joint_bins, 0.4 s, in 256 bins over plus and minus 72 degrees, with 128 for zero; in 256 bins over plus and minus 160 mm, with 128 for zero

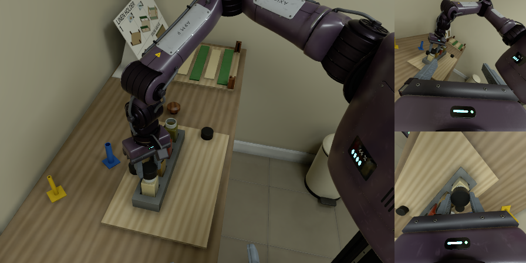R joints 103 51 -127 98 -63 5 -162, 475 -294 145, -1 0 -100, 89 45 0, 43. L joints 25 52 -20 113 -67 41 -113, 396 68 370, -18 -97 -16, -89 9 44, 110. Torso joints 824. Camera 473 238 805, -16 -70 -70, -99 16 7

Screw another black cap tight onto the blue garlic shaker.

123 127 130 126 129 126 156 89 128 128 128 128 128 128 128 255 129
